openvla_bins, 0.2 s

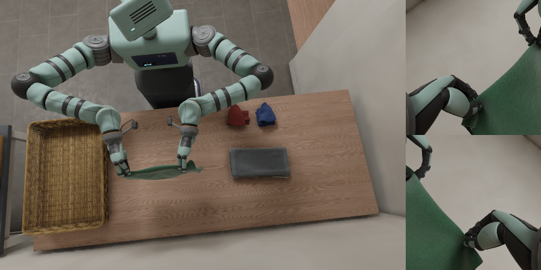R -262 131 764, 20 83 51, 17 49 -86, 0, tips 14 31 106, 19 43 106, 3 42 106. L -70 113 767, -6 86 51, 7 -51 86, 2, tips 14 -34 103, 18 -49 105, 4 -48 104. Base. Camera 1186, -1 -20 -98

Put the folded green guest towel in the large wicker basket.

127 128 128 128 128 128 0 128 128 128 128 128 128 128 128 128 127 128 128 128 128 128 0 128 128 128 128 128 128 128 128 128 129 97 128
